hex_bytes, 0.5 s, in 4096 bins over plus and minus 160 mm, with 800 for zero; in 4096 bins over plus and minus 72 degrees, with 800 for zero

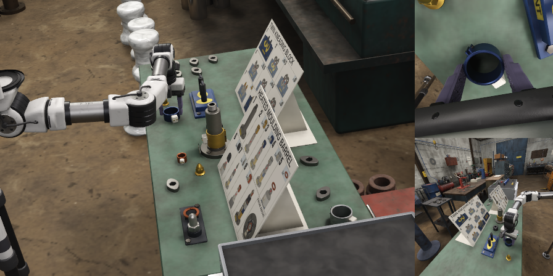R -238 1137 1963, -1 100 1, 100 1 -9, 57. Base. Camera 1166, -5 54 84, 100 10 0

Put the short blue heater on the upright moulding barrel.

7E380E5F58007FF82A941800800800
